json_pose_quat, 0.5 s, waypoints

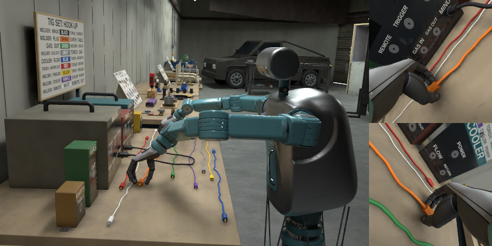R 626 -612 817, 6 -26 -96, 100 -5 8, 29, tips 15 24 124, 24 68 125, 6 68 125. L 662 95 817, 5 16 -99, -100 5 -5, 29, tips 15 -24 124, 24 -69 126, 6 -69 125. Base. Camera 460 1386 1324, 3 -98 -21, -100 -4 3
{"right": {"position": [0.626, -0.612, 0.817], "rotation": [0.119, 0.721, 0.679, -0.068], "gripper": 0.029, "thumb": [0.015, 0.024, 0.124], "index": [0.024, 0.068, 0.125], "middle": [0.006, 0.068, 0.125]}, "left": {"position": [0.662, 0.095, 0.817], "rotation": [0.073, -0.689, 0.720, 0.038], "gripper": 0.029, "thumb": [0.015, -0.024, 0.124], "index": [0.024, -0.069, 0.126], "middle": [0.006, -0.069, 0.125]}, "base": [0.000, 0.000, 0.000]}

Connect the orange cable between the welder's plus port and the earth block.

{"right": {"gripper": 0.014, "thumb": [0.016, 0.030, 0.124], "index": [0.024, 0.059, 0.125], "middle": [0.006, 0.059, 0.125]}, "left": {"position": [0.663, 0.095, 0.817], "gripper": 0.004, "thumb": [0.015, -0.034, 0.125], "index": [0.024, -0.057, 0.126], "middle": [0.006, -0.059, 0.126]}}
